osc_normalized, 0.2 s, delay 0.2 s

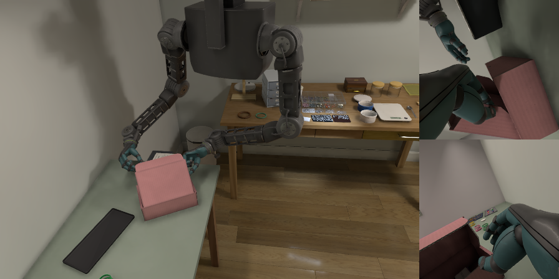R 388 -285 130, 29 87 -41, 94 -18 28, 30, tips 15 24 124, 24 69 125, 6 69 125, -10 40 66. L 310 -67 103, 92 32 -23, -32 95 1, 0, tips 14 -42 124, 16 -55 126, 6 -45 62, -10 -43 56. Base. Camera 1095 532 925, -71 -43 -55, -47 88 -7

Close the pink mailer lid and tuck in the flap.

[-0.103, 0.039, 0.061, -0.159, -0.134, 0.070, 0.38, 0.000, 0.000, 0.000, 0.000, 0.000, 0.000, 0.000, 0.000, 0.000, 0.000, 0.000, 0.000, 0.000, 0.000, 0.000, 0.000, 0.000, 0.000, 0.99, 0.007, 0.000, 0.006, 0.002, 0.006, 0.000, 0.000, 0.000, 0.000, 0.000, 0.000, 0.000, 0.000, 0.000, 0.000]
